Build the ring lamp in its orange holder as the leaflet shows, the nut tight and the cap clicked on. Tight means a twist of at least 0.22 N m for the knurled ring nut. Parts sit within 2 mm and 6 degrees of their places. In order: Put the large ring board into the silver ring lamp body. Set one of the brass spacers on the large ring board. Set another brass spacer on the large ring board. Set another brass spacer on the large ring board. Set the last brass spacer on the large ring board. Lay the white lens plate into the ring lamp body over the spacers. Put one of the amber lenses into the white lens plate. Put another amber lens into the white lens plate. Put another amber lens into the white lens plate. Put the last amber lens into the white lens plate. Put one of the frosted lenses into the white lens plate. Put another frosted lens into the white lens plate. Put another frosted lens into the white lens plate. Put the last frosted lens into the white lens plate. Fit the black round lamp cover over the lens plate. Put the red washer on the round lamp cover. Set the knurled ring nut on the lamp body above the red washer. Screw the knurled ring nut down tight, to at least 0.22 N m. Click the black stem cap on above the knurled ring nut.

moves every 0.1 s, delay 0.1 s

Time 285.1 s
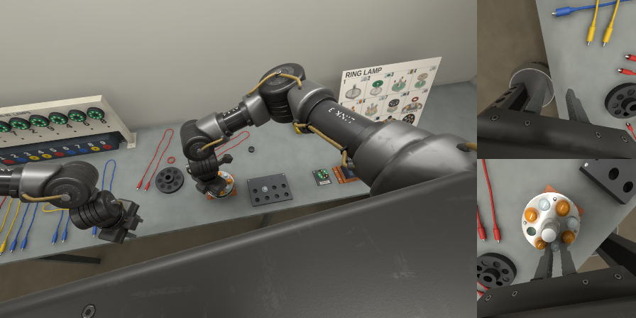C560 R475676317500600500583500444016e525580338 L416672283500600500520500598038e364569280 E485560

hold
hold
R500499500
R500497500
R500494500
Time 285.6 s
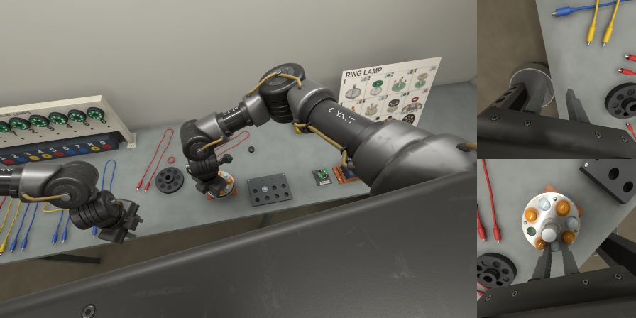C560 R475675317500600500583500444021e525580338 L416672283500600500520500598038e364569280 E485560

R501491500
R501489500
R501488500500501500500
R503485500500504500500e501486505
